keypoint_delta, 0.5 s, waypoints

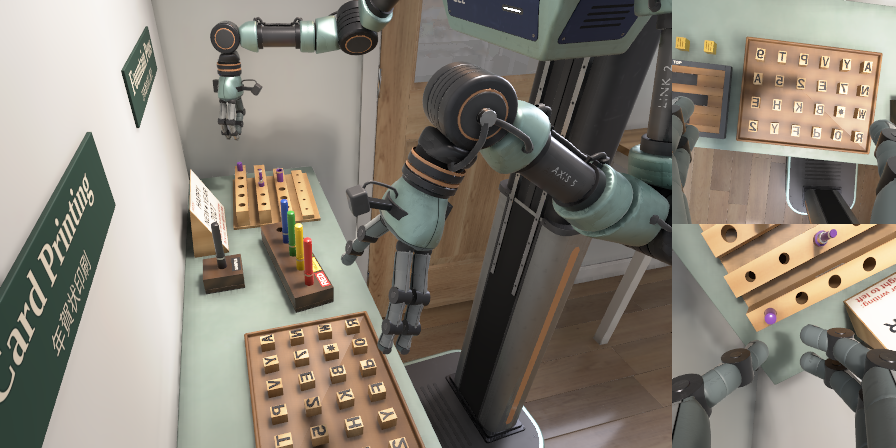R -269 452 1105, -2 100 -8, -20 -9 -98, 23, tips 0 -21 145, 12 20 146, -12 20 146. L 42 356 380, -36 93 -11, -31 0 95, 126, tips 0 75 145, 12 -74 147, -12 -74 147. Base. Camera 625, 0 56 83, 100 0 0

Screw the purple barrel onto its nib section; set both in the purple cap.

R501500501499499495500500504t500500500i500500500m500500500 L501499501500501500500501500 B504497491
